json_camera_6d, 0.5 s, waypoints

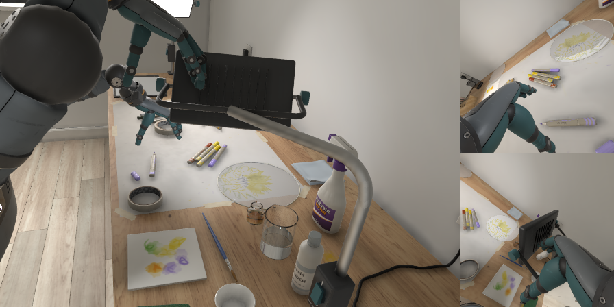R -115 -126 591, -8 87 48, 95 -8 30, 96, tips 15 -12 123, 21 106 124, 4 106 125, -13 107 122, -28 104 102. L -213 -44 1039, -8 87 48, -86 18 -47, 96, tips 16 17 121, 21 -109 123, 4 -111 123, -13 -111 119, -28 -109 99. Camera 1292, 8 -87 -48
{"right": {"position": [-0.115, -0.126, 0.591], "rotation": [-0.301, -0.481, 0.824, 0.950, -0.077, 0.303], "gripper": 0.096, "thumb": [0.015, -0.012, 0.123], "index": [0.021, 0.106, 0.124], "middle": [0.004, 0.106, 0.125], "ring": [-0.013, 0.107, 0.122], "little": [-0.028, 0.104, 0.102]}, "left": {"position": [-0.213, -0.044, 1.039], "rotation": [0.499, 0.456, -0.736, -0.863, 0.183, -0.472], "gripper": 0.096, "thumb": [0.016, 0.017, 0.121], "index": [0.021, -0.109, 0.123], "middle": [0.004, -0.111, 0.123], "ring": [-0.013, -0.111, 0.119], "little": [-0.028, -0.109, 0.099]}}

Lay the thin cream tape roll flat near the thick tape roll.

{"right": {"position": [-0.115, -0.126, 0.591], "rotation": [-0.301, -0.482, 0.823, 0.950, -0.079, 0.302], "gripper": 0.096, "thumb": [0.015, -0.012, 0.123], "index": [0.021, 0.106, 0.124], "middle": [0.004, 0.106, 0.125], "ring": [-0.013, 0.107, 0.122], "little": [-0.028, 0.104, 0.102]}, "left": {"position": [-0.211, 0.043, 0.886], "rotation": [-0.084, 0.476, -0.875, -0.993, -0.111, 0.035], "gripper": 0.096, "thumb": [0.016, 0.017, 0.120], "index": [0.021, -0.113, 0.120], "middle": [0.004, -0.110, 0.123], "ring": [-0.013, -0.111, 0.119], "little": [-0.028, -0.109, 0.099]}}
